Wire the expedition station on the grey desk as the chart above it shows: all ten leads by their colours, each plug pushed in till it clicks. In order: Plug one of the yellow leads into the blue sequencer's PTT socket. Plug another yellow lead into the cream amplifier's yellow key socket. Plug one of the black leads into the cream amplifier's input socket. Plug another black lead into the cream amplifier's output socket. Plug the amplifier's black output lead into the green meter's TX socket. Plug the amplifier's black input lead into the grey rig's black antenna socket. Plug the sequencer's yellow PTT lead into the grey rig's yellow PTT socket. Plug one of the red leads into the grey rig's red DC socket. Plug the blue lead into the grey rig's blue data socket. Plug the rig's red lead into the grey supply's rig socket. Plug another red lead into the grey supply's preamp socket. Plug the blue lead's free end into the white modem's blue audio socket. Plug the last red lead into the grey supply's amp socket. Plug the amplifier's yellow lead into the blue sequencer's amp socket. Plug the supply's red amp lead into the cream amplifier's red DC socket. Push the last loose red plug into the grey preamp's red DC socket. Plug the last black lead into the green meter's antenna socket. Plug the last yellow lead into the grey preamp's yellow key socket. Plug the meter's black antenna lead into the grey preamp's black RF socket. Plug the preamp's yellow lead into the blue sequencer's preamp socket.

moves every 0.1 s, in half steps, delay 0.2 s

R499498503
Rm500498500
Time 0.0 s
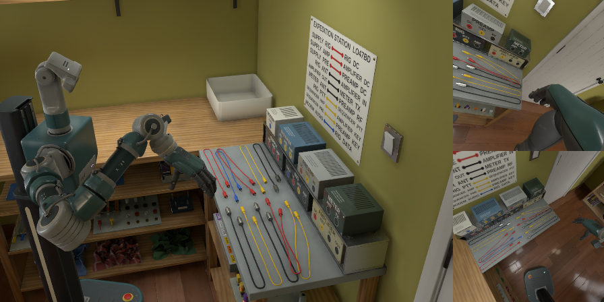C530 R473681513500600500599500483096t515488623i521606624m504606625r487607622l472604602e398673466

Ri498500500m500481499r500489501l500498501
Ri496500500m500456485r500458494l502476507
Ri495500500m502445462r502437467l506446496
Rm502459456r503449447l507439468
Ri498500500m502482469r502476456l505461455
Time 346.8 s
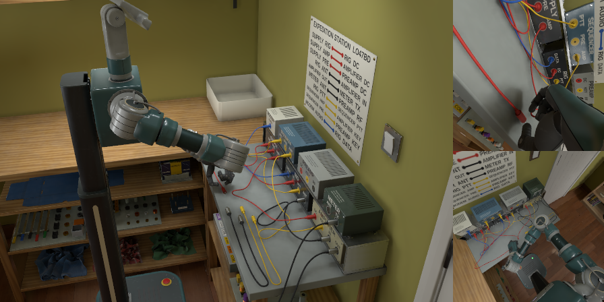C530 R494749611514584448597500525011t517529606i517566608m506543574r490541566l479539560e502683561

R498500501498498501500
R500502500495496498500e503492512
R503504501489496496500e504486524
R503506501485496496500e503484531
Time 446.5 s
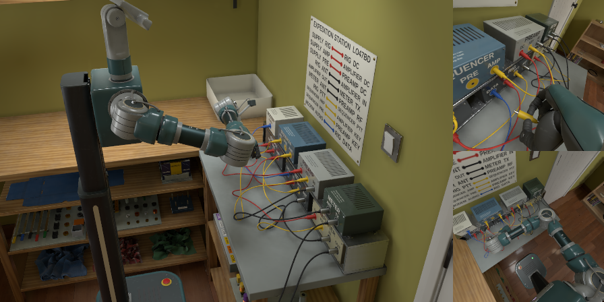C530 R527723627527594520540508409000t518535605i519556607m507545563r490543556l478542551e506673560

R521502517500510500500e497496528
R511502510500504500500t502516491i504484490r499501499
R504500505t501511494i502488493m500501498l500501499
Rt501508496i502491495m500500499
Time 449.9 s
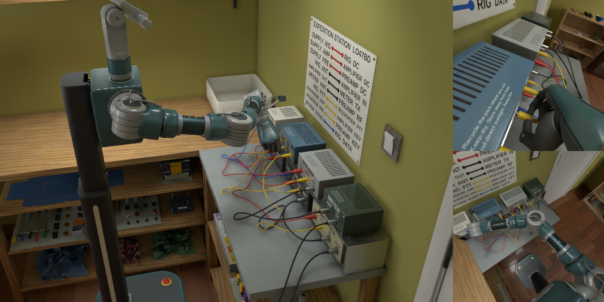C530 R550723635531594514517508402001t518535606i519556607m507545562r490543556l478542551e505667577

R515496504500510500500
R519496503499508498500
R519498503
R513498501502502499500e501490508
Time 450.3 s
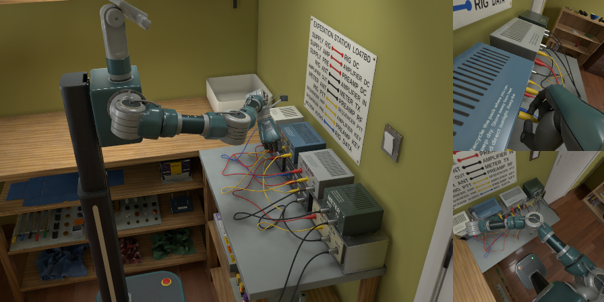C530 R551723635531594512512508401000t517535605i519556607m507545562r490543556l478542551e504667580

R512496501502502499500
hold
hold
R504498500t504516491i504483490
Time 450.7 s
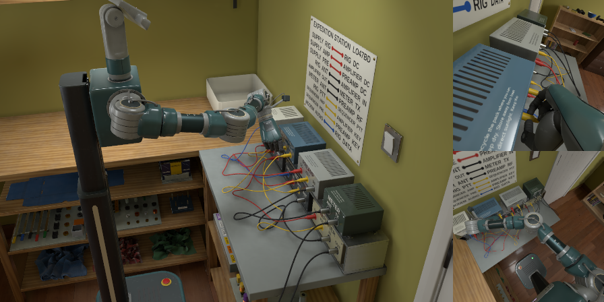C530 R552723636532594511510509401000t516536605i519557608m507545562r490543556l478542551e504666582

R499498498t501506497i501494497
R497498499t500499500i500501500
R496498500t500499500
Rt500498500i500501500
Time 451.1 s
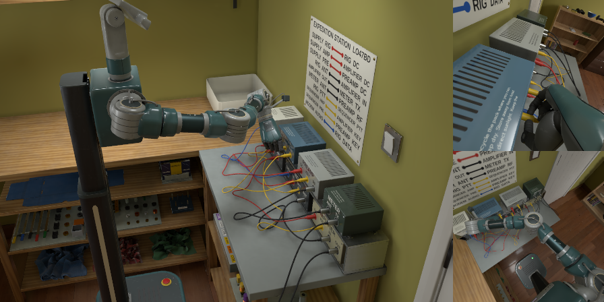C530 R552723635532594511510509401001t516535606i519557608m507545562r490543556l478542551e504666581

R495498498t500497500i500501499
R490492498t500494500i499506499m500499502r500499501l500499501
R483482497t501493502i499507500m500499505r500500503l500500503
R464470492499494498500t502497500i499505500m500500506r500499504l500499503
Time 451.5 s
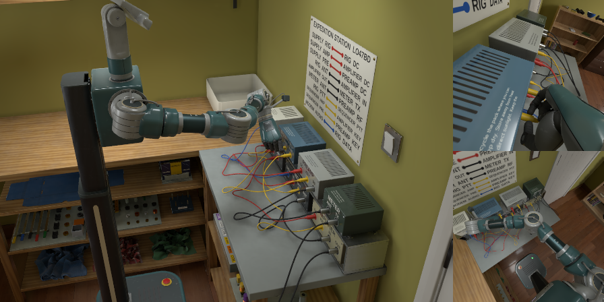C530 R552723635532594511510509401004t515533606i518559608m507545562r490543556l478542551e504666580

R441464485499488498500t502500500m500500506r500499503l501497504
R418464480499478498500m500500506r500497504l501498505e516484447
R404466477498468496500t500497500i499503500m500499505r500498504e517468444
R396472474498458495500t499491501i499509500r500498503e514468443
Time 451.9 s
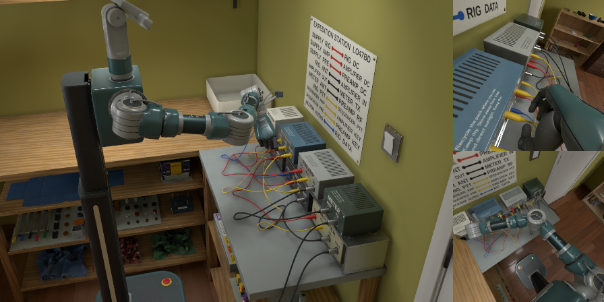C530 R545717634532594513514508401012t517528606i517565607m507544569r490542560l478540555e506665574

R396480474497448493500t498489502i498514502r500500502l500500502e510476445
R402484476497440493500t497486508i498515509m500500501r500500502e508480448
R407488478497438493500i499511508e506480454
R417488480499442492500e503482462
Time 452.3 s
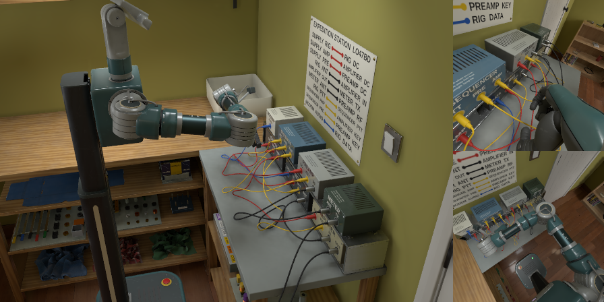C530 R524711628532592522544506411023t516520607i516574608m507543574r490539564l478539559e509659562

R426490483498448495500t499497502i500501501r500501501e501482469
R447494489498462496500t500498501e501484478
R466496493499476498500t501499501
R482498499
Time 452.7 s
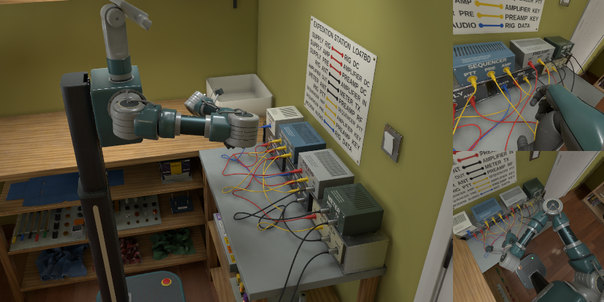C530 R505708624525591533578501438039t514510614i515585616m507544574r490540566l478539560e510655554

hold
R496500502500500500500
hold
hold
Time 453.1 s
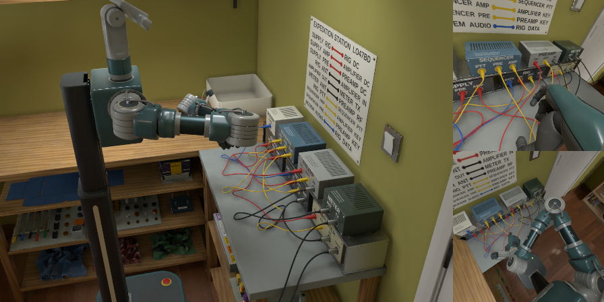C530 R501708624522591536585500447039t515510615i515584616m507544574r490540566l478539560e510654552

hold
hold
hold
hold
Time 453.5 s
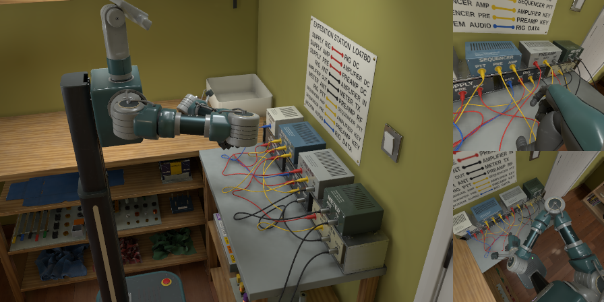C530 R501708623522591536585500447039t515510615i515584616m507544574r490540566l478539560e510654552

hold
hold
hold
hold
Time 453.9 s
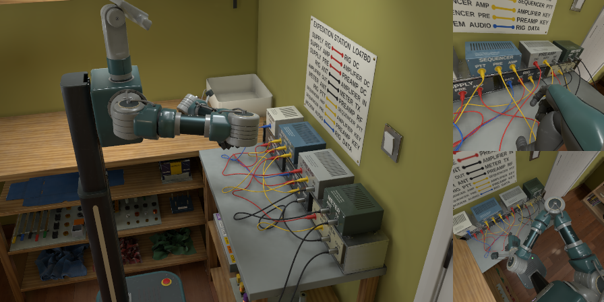C530 R501708623522591536585500447039t515510615i515584616m507544574r490540566l478539560e510654552

done
